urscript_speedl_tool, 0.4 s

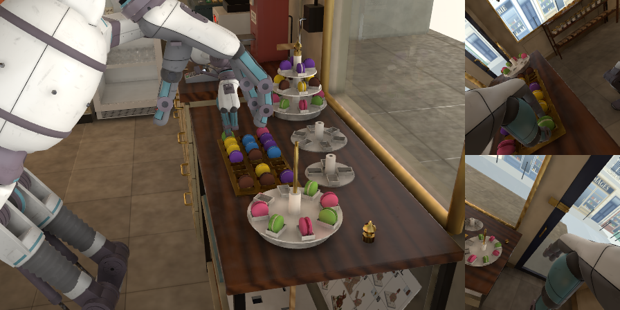R -42 261 618, -1 100 0, 100 1 3, 119, tips 21 -14 152, 30 130 154, 6 130 155. L -39 658 1390, 0 100 0, -18 0 98, 9, tips 22 -37 154, 23 -78 156, 8 -54 93. Base. Camera 1563, -2 47 88, 100 4 0

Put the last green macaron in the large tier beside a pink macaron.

speedl(in_tool([0.000, 0.000, 0.000, 0.00, 0.00, 0.00]), a=5) # right
rq_move(0) # right
set_thumb([0.000, 0.000, 0.000]) # right
set_index([0.000, 0.000, 0.000]) # right
set_middle([0.000, 0.000, 0.000]) # right
speedl(in_tool([0.000, 0.000, -0.003, 0.00, 0.00, 0.00]), a=5) # left
rq_move(255) # left
set_thumb([0.000, -0.016, -0.004]) # left
set_index([0.003, 0.015, -0.004]) # left
set_middle([0.001, 0.001, -0.013]) # left
set_base([0.000, 0.000, 0.000])
